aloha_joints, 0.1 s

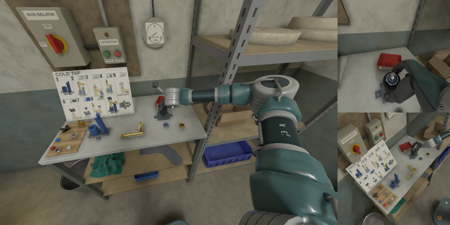R joints 102 46 -114 101 -132 59 -52, 660 -165 85, 34 37 -86, 71 -71 -2, 64, tips 17 6 125, 24 85 126, 6 85 125, -10 40 66, -22 39 60. Torso joints 615. Camera 130 -30 524, 71 -23 -67, -31 -95 0
[1.779, 0.808, -1.993, 1.757, -2.307, 1.028, -0.914, 0.67, 0.017, 0.006, 0.125, 0.024, 0.085, 0.126, 0.006, 0.085, 0.125, -0.010, 0.040, 0.066, -0.022, 0.039, 0.060, 0.615]

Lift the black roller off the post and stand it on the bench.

[1.775, 0.804, -1.996, 1.765, -2.333, 1.042, -0.897, 0.69, 0.012, 0.004, 0.125, 0.024, 0.085, 0.126, 0.006, 0.083, 0.125, -0.010, 0.040, 0.067, -0.021, 0.039, 0.059, 0.615]
